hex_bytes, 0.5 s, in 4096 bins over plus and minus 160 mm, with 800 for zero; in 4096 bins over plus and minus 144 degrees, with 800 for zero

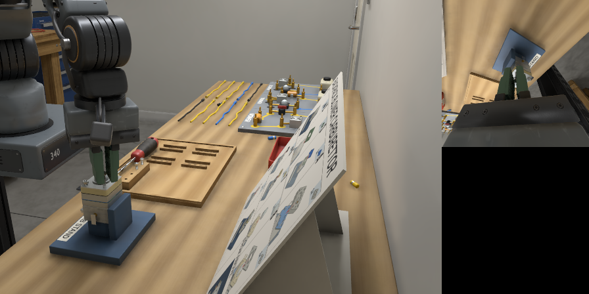R -169 264 578, -3 100 0, -90 -2 -43, 8. Base. Camera 1221, 0 36 93, 100 -1 0

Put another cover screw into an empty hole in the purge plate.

7FA7FE8FA800800800ECF800800800
